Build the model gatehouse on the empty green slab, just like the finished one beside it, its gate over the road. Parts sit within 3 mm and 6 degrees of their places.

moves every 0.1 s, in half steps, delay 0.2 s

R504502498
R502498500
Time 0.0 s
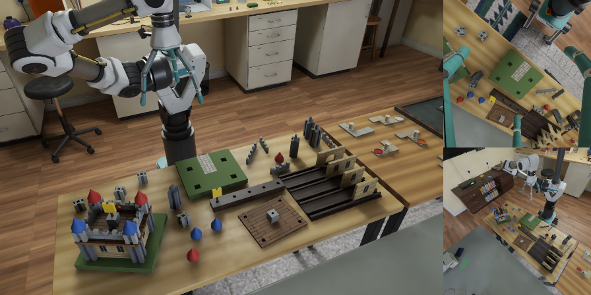C538 R463608457500600500587500549175t500404700i583548700m417548700e382565438

R502486502e492498498
R500470504498500500500e496490498
R500454504e498480500
R502442504e500472504
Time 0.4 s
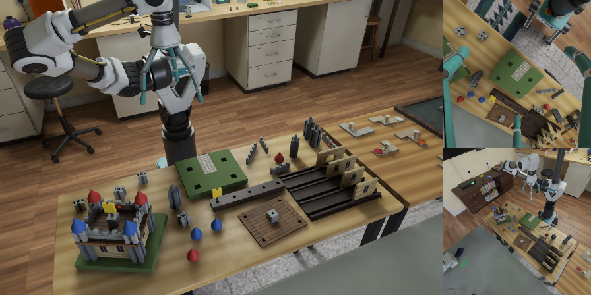C538 R463606457500600500587500549175t500404700i583548700m417548700e382565438

R502446502e498468506
R504448500500500500500e494464510
R502454500e489462512
R504454498e489460514
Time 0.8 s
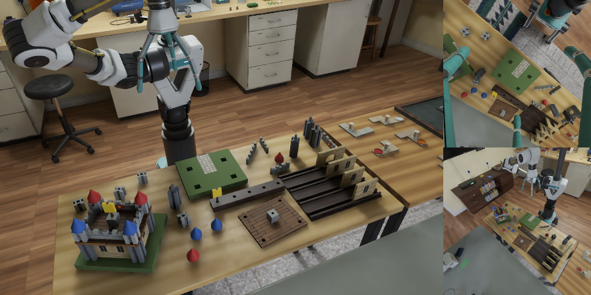C538 R462596458501600499587500549175t500404700i583548700m417548700e384561437

R504458496e489460514
R504456496e489460514
R504456498e489460514
R504458498e489460512
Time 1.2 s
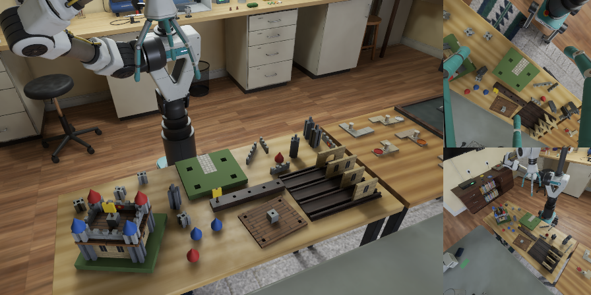C538 R462588458501600499587500549175t500404700i583548700m417548700e385554439

R506454498e491458512
R506452496e491456512
R506452496e491456512
R504454494e492460510
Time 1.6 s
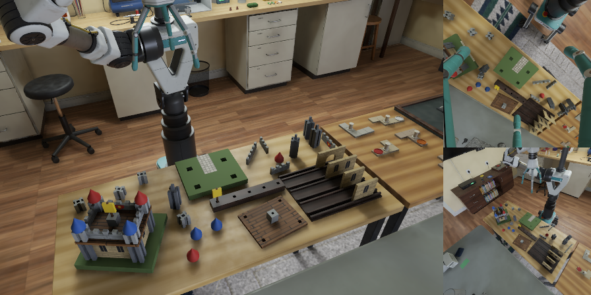C538 R462579458501600499587500549175t500404700i583548700m417548700e385548440

R504460494e492464506
R506468494502500502500e490468504
Re494482500
R506494496
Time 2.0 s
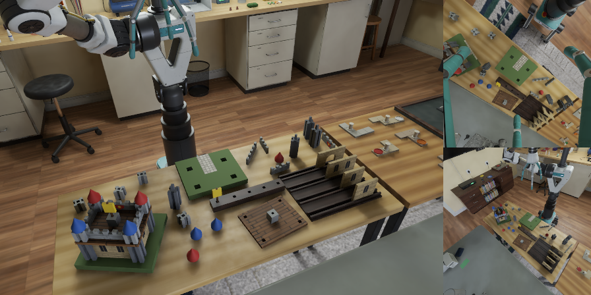C538 R463571457501600499587500549175t500404700i583548700m417548700e386541441

hold
hold
hold
R504500500
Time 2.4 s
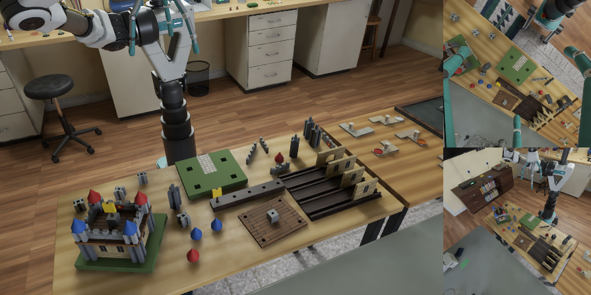C538 R463570456500600500587500549175t500404700i583548700m417548700e387539440

B502503500
R504502498 B506511500
B511523500
B517534501
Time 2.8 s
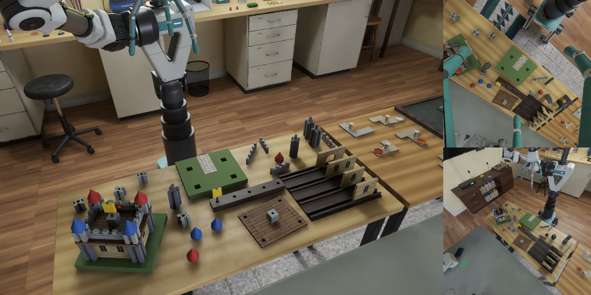C538 R463570456500600500587500549175t500404700i583548700m417548700e388539440

B522543501
B525550501
B527554501
B529555501
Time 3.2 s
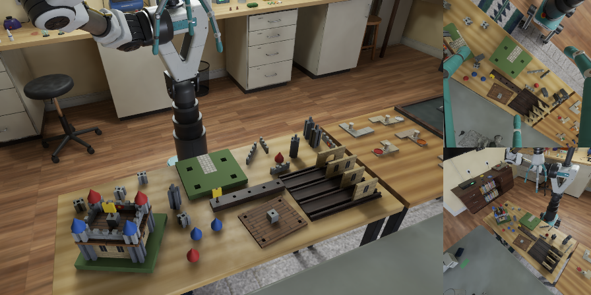C538 R482570457500600500587500550175t500404700i583548700m417548700e405538441

B529555501
B527552502
B524547502
B521540501
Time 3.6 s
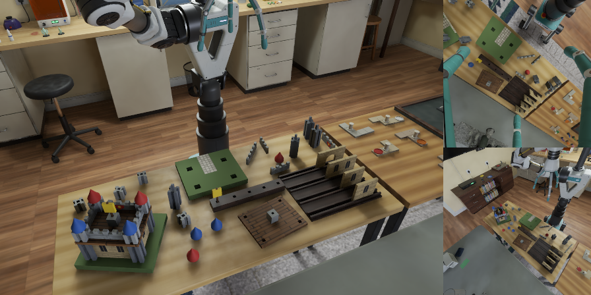C538 R511570459500600500587500550175t500404700i583548700m417548700e432538442

B516531500
B511521500
B505510501
hold
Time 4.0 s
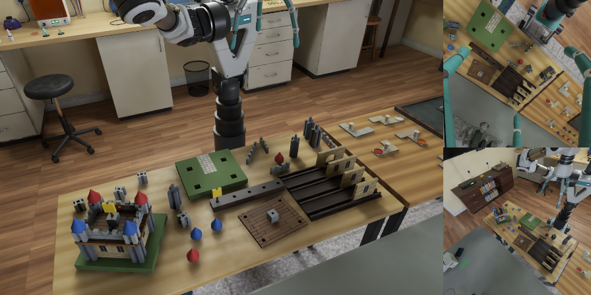C538 R529570460499600500587501550175t500404700i583548700m417548700e451539443

hold
hold
hold
hold
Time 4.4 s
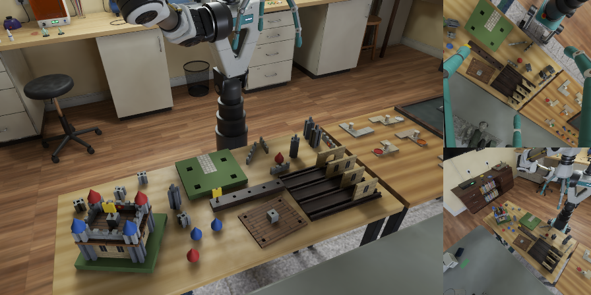C538 R529570460500600500586500550175t500404700i583548700m417548700e453540443

hold
hold
hold
hold
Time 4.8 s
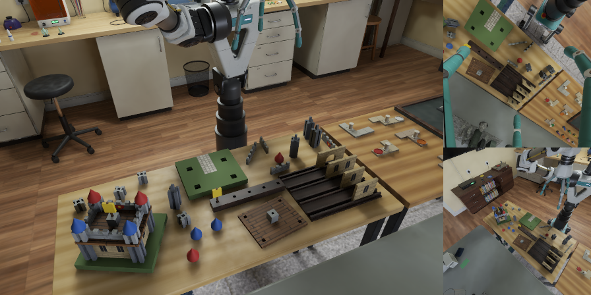C538 R530570460500600500586500550175t500404700i583548700m417548700e455539443

hold
R524506499500496500500t500504500i497498500m503498500e498486508
R546508502500492500500t500509500i492495500m508495500e511472513
R562514503500490500500t500512500i490494500m510494500e521462517
R566520504500488500500t500511500i490495500m510495500e521464517
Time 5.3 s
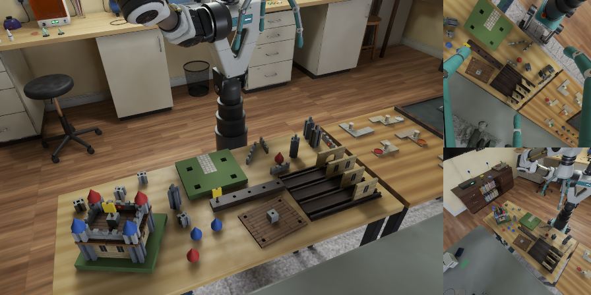C538 R532570460500600500586500551175t500406700i581547700m419547700e455539443

R564530501500488500500t500511500i490495500m510495500e521466517
R560538501500486500500t500511500i490495500m510495500e515472515
R556544501500484500500t500511500i491494500m509494500e511474515
R550548503500484498500t500511500i491494500m509494500e507480512
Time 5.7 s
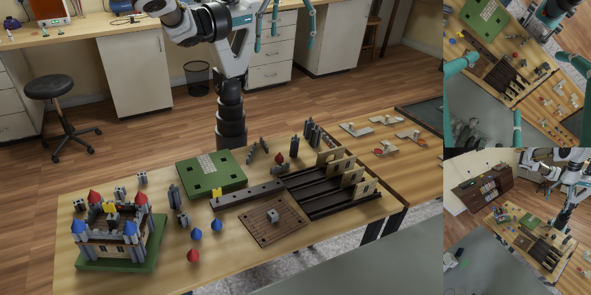C538 R542574461499600500582500557144t500422700i568539700m432539700e461533445

R544554502500484498500t500511500i491494500m509494500e508492504
R540558500500484498500t500511500i490495500m510495500e508504496
R536560500500482500500t500511500i490495500m510495500
R534562500500482500500t500511500i490495500m510494500
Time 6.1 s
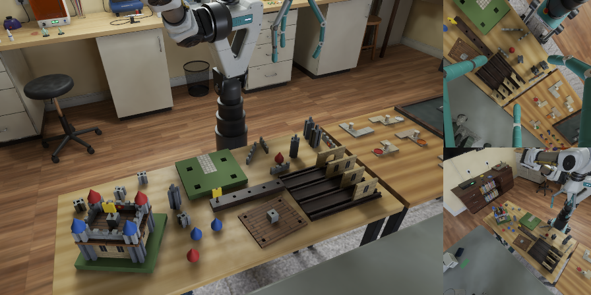C538 R550582461500600500576500565116t500436700i556532700m444532700e466530447

R530564502500482500500t500511500i490494500m510494500
R526566499500480498500t500512500i490494500m510494500
R522566499500480500500t500512500i490494500m510494500
R520566499500480500500t500512500i490494500m510494500
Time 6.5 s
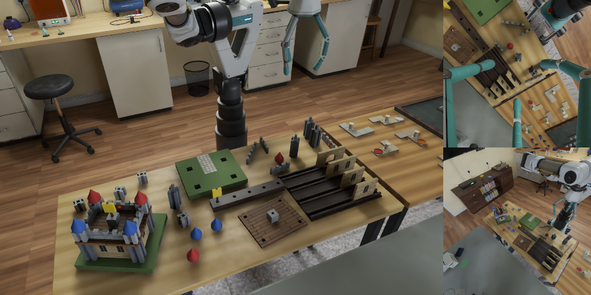C538 R555592462500600500569500573088t500450700i544526700m456525700e471533444

R520566501500482500500t500511500i490494500m511494500
R518568501500482500500t500505500i495497500m505497500
R516568501500480500500t500504500i495497500m505497500
R514568499500480500500t500505499i495497499m505497499
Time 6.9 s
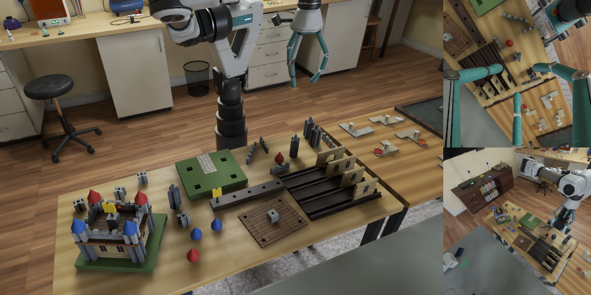C538 R558603462500600500560500580059t500465700i531518700m469518700e473539441

R514568501500480500500t500511498i488493497m512493497e499536484
R512568499500482500500t500499500i499500500m501500500e499534486
R510570501500482500500t500496501m497502501
R510570499500484500500t500494501
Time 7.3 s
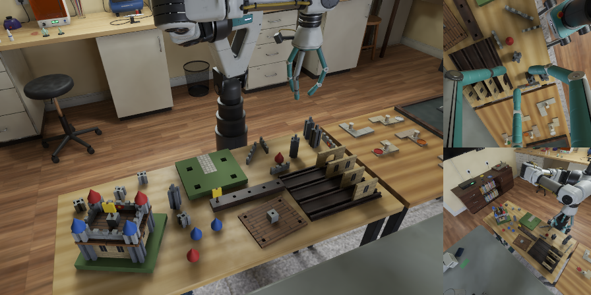C538 R560615462500600500550500587040t500474698i523513698m478513698e476544439

R508570500500484500500
R508570498500484500500i501500500
R506568498500484500500
R506568498500486500500
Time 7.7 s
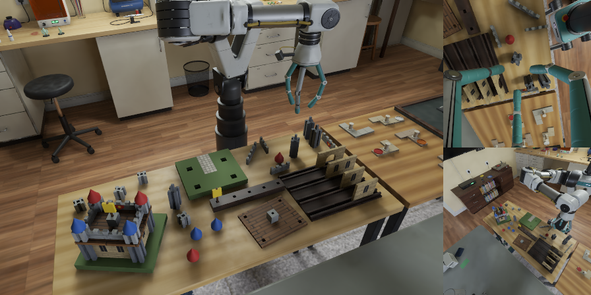C538 R561626462500600500541500591051t500468700i527516700m472516700e478551437

R506568500500486500500
R504570500500488500500
R504566500500490500500
R504558498500492500500
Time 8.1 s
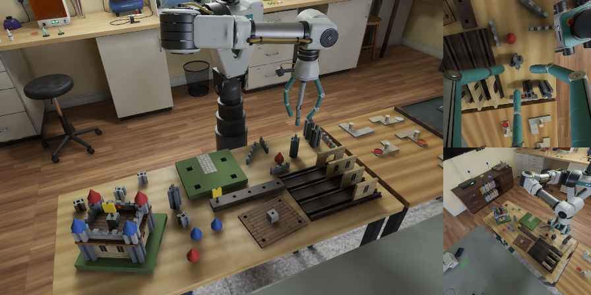C538 R562638462500600500533501594052t500468700i528516700m472516700e479557435

R504538498
hold
hold
hold
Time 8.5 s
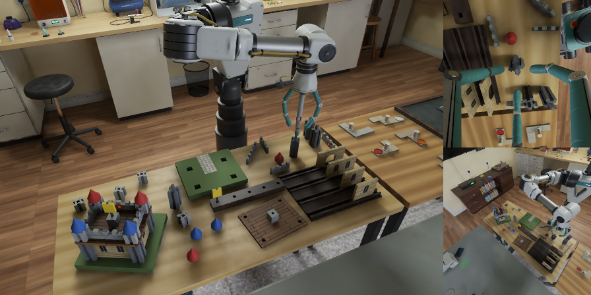C538 R562646462500600500529500596052t500468700i528516700m472516700e480562434

hold
hold
R504504498
R506506498
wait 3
R500514500502500500500t500502500i498499500m502499500
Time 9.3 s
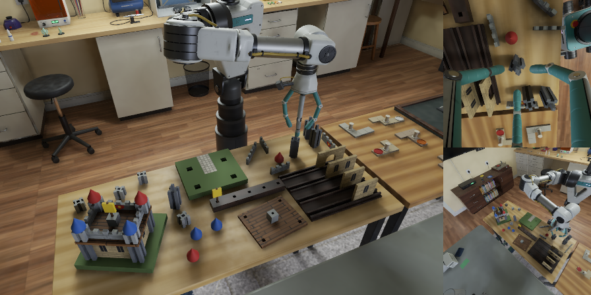C538 R562647462500600500529500596052t500468700i528516700m472516700e480562434

R498528500502502500500t500504499i495497499m505497499
R498542500t500514497i482489495m518489495
R500548500t500503499i496497499m504497499e492508498
R502548500t500498501i504502501m496502501
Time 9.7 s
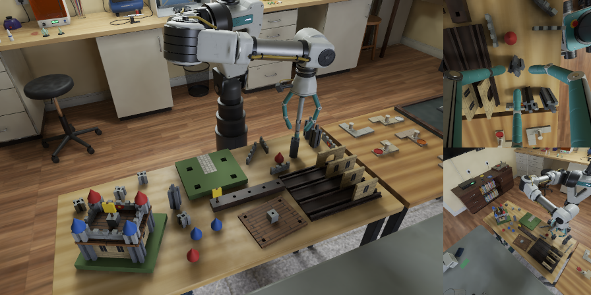C538 R562650462500600500529500596045t500471699i525514699m476514699e480563433

R502544500
R502538500
R504530498
R504518498
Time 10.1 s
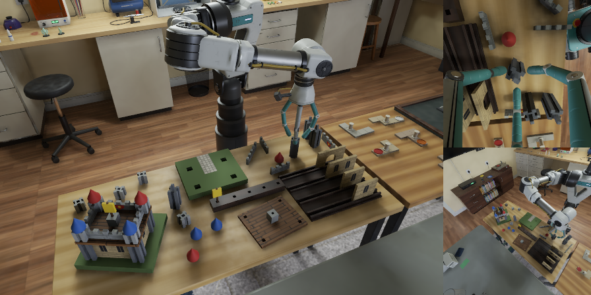C538 R561657462500600501529500596044t500472699i525514699m476514699e481566433

hold
hold
hold
Rt500502500i498499500m502499500
Rt500505500i496498500m504498500
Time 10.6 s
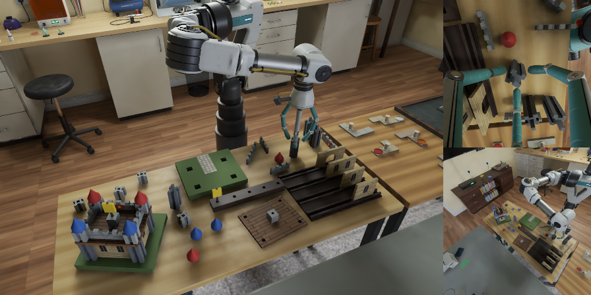C538 R562660462500600500529500596045t500471699i525514699m475514699e481568433

hold
Rt500505500i496498500m504498500
Rt500505500i496498500m504498500
Rm504498500
Rt500505500i496498500m504498500
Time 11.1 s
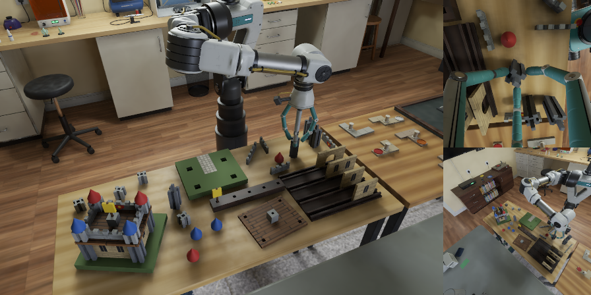C538 R562660462500600500529500596034t500477699i521512699m479512699e481568433

Rt500502499i498499499m502499499
Rt500505498i492495497m507496497
Rt500509497i487492496m513493496
Rt500510497i486492495m514492495
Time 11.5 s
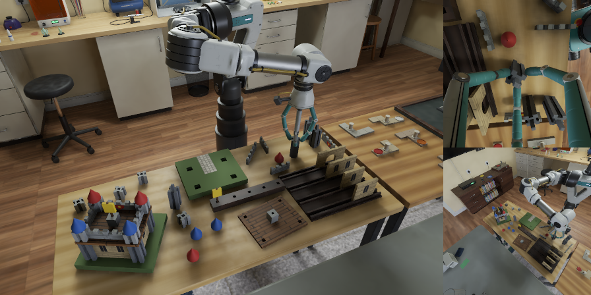C538 R562660462500600500529500596030t500480699i520511699m481511699e481568433

R502488498i487493496m513493496
R500472498500498500500
R494452494500494500500i487494496
R483440489500492500500m513494496
R459438478500488500500
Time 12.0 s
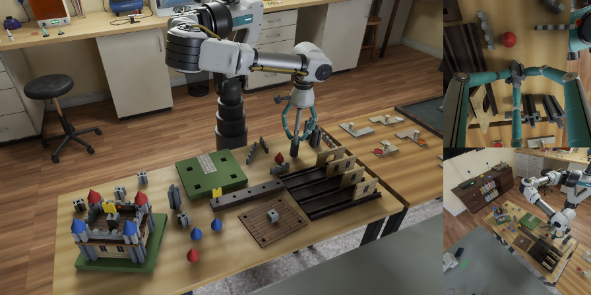C538 R561658462500600500529500596026t500483698i518509699m482509699e481567433

R434444468500484500500
R408458455500480500500
R393474448500478500500e359492515
R383488442500476502500e353500522
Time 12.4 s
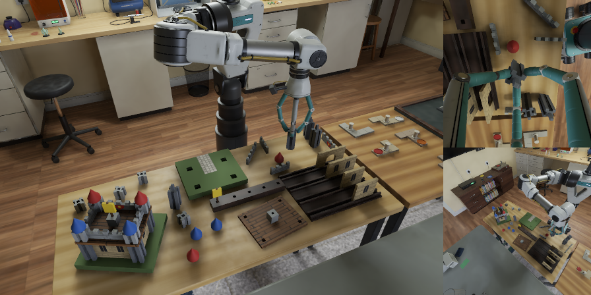C538 R555647459501600500523500597026t500483698i518509699m482509699e472563433

R379498441500474502500
R379502441500472502500
R379504441500470502500
R379502441500470502500
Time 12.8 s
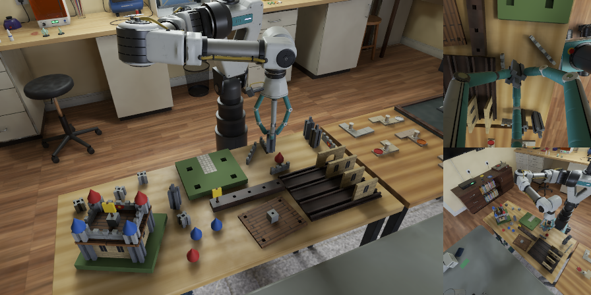C538 R535644450501600500509500600026t500483698i518509699m482509699e449564436

R379502441500470502500
R379502441500472502500
R381502442500474502500
R383502444500474502500
